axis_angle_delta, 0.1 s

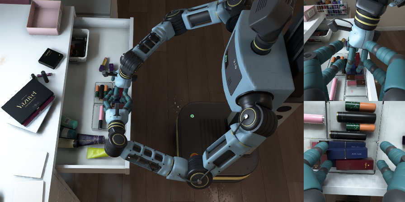R 541 -38 700, 28 2 -96, 6 -100 0, 83, tips 19 -50 131, 19 49 131, -19 49 131, -19 -49 131. L 530 63 823, 2 -97 -26, -100 0 -5, 34, tips 19 25 131, 19 -25 131, -19 -25 131, -19 25 131. Camera 463 655 1978, -5 -45 -89, -100 0 5

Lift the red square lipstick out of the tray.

right position: 0.0 0.0 -0.1; gripper: 8.3; thumb: 0.0 0.0 0.0; index: 0.0 0.0 0.0; middle: 0.0 0.0 0.0; ring: 0.0 0.0 0.0
left gripper: 3.4; thumb: 0.0 0.0 0.0; index: 0.0 0.0 0.1; middle: 0.0 0.0 0.1; ring: 0.0 0.0 0.1
